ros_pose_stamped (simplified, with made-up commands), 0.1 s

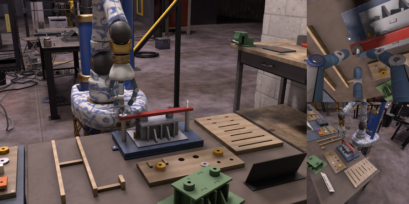R 394 -3 1000, 0 0 -100, 76 65 0, 38, tips 0 -27 147, 24 14 146, -23 13 147. Base. Camera 1465 -283 1388, -89 33 -33, 35 94 0
pose: {position: {x: 0.3936, y: -0.0032, z: 0.9999}, orientation: {x: 0.421, y: 0.907, z: 0.001, w: 0.001}}
gripper: {position: 0.0381}
thumb: {thumb_x: 0.0000, thumb_y: -0.0269, thumb_z: 0.1467}
index: {index_x: 0.0236, index_y: 0.0137, index_z: 0.1465}
middle: {middle_x: -0.0234, middle_y: 0.0135, middle_z: 0.1467}
base: {forward: 0.0000, left: 0.0000, turn_left: 0.000}

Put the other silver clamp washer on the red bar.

pose: {position: {x: 0.3950, y: -0.0016, z: 1.0032}, orientation: {x: 0.421, y: 0.907, z: 0.001, w: 0.001}}
gripper: {position: 0.0386}
thumb: {thumb_x: 0.0000, thumb_y: -0.0270, thumb_z: 0.1468}
index: {index_x: 0.0236, index_y: 0.0133, index_z: 0.1468}
middle: {middle_x: -0.0242, middle_y: 0.0135, middle_z: 0.1471}
base: {forward: 0.0000, left: -0.0001, turn_left: 0.000}
